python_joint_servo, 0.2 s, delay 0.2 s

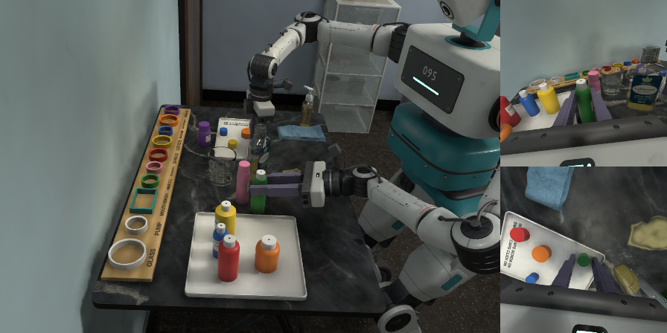R joints 86 51 -95 99 86 -83 48, 473 -262 27, 0 0 -100, 0 100 0, 41. L joints 63 35 -99 114 -22 -55 -85, 555 -1 84, 86 -45 -24, -46 -89 0, 34. Torso joints 267. Base. Camera 848 784 710, -27 -78 -56, -96 28 7
right.servo_j([1.499, 0.892, -1.652, 1.726, 1.503, -1.443, 0.844])
right.gripper.move(0.041)
left.servo_j([1.108, 0.611, -1.731, 1.989, -0.382, -0.957, -1.477])
left.gripper.move(0.034)
torso.move(0.267)
base.move(0.000, 0.000, 0.000)

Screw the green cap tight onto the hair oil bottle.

right.servo_j([1.501, 0.892, -1.651, 1.727, 1.505, -1.445, 0.845])
right.gripper.move(0.017)
left.servo_j([1.109, 0.611, -1.731, 1.988, -0.381, -0.957, -1.478])
left.gripper.move(0.024)
